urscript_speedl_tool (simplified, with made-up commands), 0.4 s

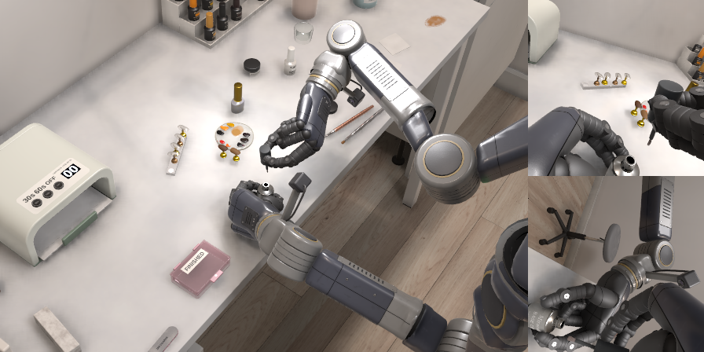R 53 939 870, -82 53 -22, 26 1 -96, 13, tips 15 32 124, 24 59 125, 7 61 125, -10 43 56, -22 42 51. L 46 1031 853, 29 59 75, 93 0 -36, 25, tips 16 -26 124, 24 -65 125, 7 -66 125, -10 -43 56, -22 -42 51. Camera 1052, 3 75 66, 100 -4 0

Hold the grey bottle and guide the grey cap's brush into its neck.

right: speedl(in_tool([0.005, 0.019, 0.007, -0.47, -0.30, -0.22]), a=5)
right: rq_move(255)
right: set_thumb([0.000, 0.000, 0.000])
right: set_index([0.000, 0.000, 0.000])
right: set_middle([0.000, 0.000, 0.000])
right: set_ring([0.000, 0.000, 0.000])
right: set_little([0.000, 0.000, 0.000])
left: speedl(in_tool([0.000, 0.000, 0.000, 0.00, 0.00, 0.00]), a=5)
left: rq_move(228)
left: set_thumb([0.000, 0.000, 0.000])
left: set_index([0.000, 0.000, 0.000])
left: set_middle([0.000, 0.000, 0.000])
left: set_ring([0.000, 0.000, 0.000])
left: set_little([0.000, 0.000, 0.000])
